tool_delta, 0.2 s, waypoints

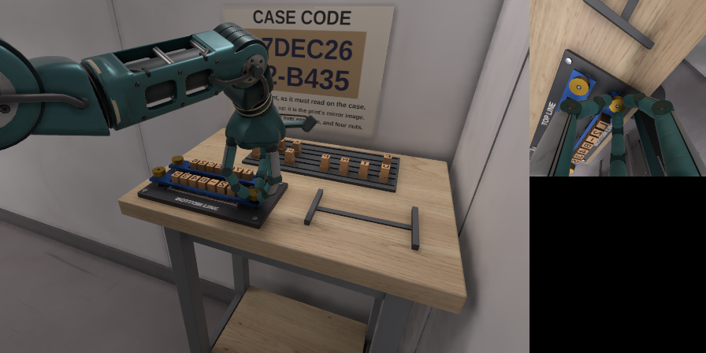R -21 303 482, -3 100 -5, -35 -6 -94, 20, tips 0 -19 152, 16 9 152, -16 9 152. Base. Camera 354, -1 50 87, 100 1 0

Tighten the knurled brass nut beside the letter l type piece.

R499500500501500533501t500499500i501500500m499500500 B500500500
